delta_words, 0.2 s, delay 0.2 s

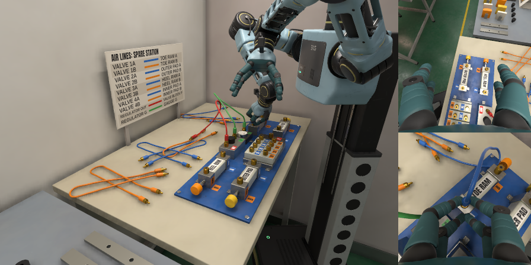R 257 409 1064, -9 80 59, 97 -8 25, 7, tips 19 -9 129, 19 14 130, -19 5 131, -19 -4 131. L 165 181 703, -23 77 -60, -94 0 35, 112, tips 19 66 131, 19 -66 131, -19 -66 131, -19 66 131. Base. Camera 495, -1 40 92, 100 2 0

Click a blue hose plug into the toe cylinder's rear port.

R right 0 tipnear 1 close 1t499498500i500502500m500502500r500498500 L left 1 tipaway 0 B500500500
